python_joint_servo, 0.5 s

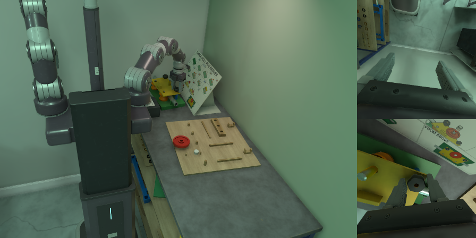R joints 40 66 15 50 0 49 -167, 469 -540 105, 0 -1 -100, -80 -61 0, 46. L joints 4 6 8 113 0 53 -4, 387 208 366, 0 0 -100, 0 100 0, 94. Torso joints 899. Base. Camera -1131 79 1082, 76 -31 -58, -32 -94 8
right.servo_j([0.707, 1.145, 0.265, 0.867, -0.007, 0.855, -2.923])
right.gripper.move(0.046)
left.servo_j([0.062, 0.110, 0.133, 1.976, 0.000, 0.923, -0.062])
left.gripper.move(0.094)
torso.move(0.899)
base.move(0.000, 0.000, 0.000)

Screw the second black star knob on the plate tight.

right.servo_j([0.707, 1.145, 0.266, 0.867, -0.007, 0.856, -2.788])
right.gripper.move(0.000)
left.servo_j([0.062, 0.109, 0.134, 1.977, 0.000, 0.922, -0.062])
